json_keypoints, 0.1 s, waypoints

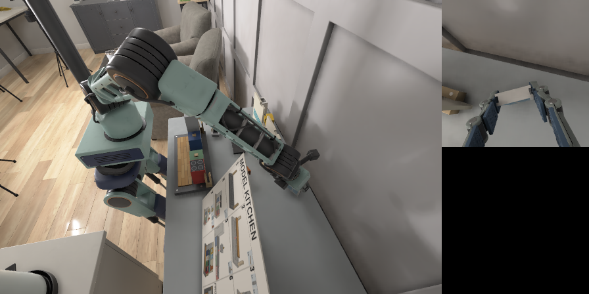R 609 -257 78, 44 25 -86, 50 -87 0, 53. Base. Camera 314 -602 698, 7 68 -73, 99 -16 -5
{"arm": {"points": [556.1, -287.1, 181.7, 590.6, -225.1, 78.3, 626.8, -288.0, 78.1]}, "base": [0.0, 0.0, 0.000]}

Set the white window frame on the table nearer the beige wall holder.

{"arm": {"points": [556.3, -286.7, 176.7, 593.1, -228.7, 73.4, 624.7, -283.7, 73.2]}, "base": [-0.5, 0.2, 0.000]}
